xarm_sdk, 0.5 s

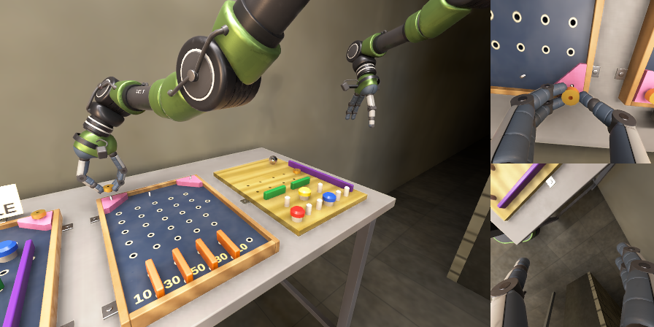R 686 -51 185, 0 0 -100, 100 0 0, 126, tips 0 -75 146, 12 74 147, -12 74 147. L 436 750 59, 1 -2 -100, -53 85 -2, 17, tips 0 17 144, 12 -16 146, -12 -17 146. Base. Camera -129 412 336, 93 -5 -36, -5 -100 0
right.set_servo_cartesian([685.9, -51.3, 185.3, -179.8, 0.1, 90.0])
right.set_gripper_position(850)
right.move_thumb(0.0, -74.8, 145.6)
right.move_index(11.5, 73.6, 146.7)
right.move_middle(-11.5, 73.6, 146.7)
left.set_servo_cartesian([436.4, 750.3, 58.8, -178.8, 0.0, -147.9])
left.set_gripper_position(111)
left.move_thumb(0.0, 16.9, 144.5)
left.move_index(11.5, -16.4, 146.2)
left.move_middle(-11.5, -17.0, 146.3)
base.move(0.0, 0.0, 0.0)

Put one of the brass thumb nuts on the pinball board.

right.set_servo_cartesian([685.8, -51.5, 185.3, -179.8, 0.1, 90.0])
left.set_servo_cartesian([436.0, 749.2, 53.4, -178.9, 0.1, -147.9])
left.set_gripper_position(13)
left.move_thumb(0.0, 8.6, 141.7)
left.move_index(11.5, -9.0, 143.9)
left.move_middle(-11.5, -9.4, 143.9)
base.move(0.1, 0.0, 0.0)
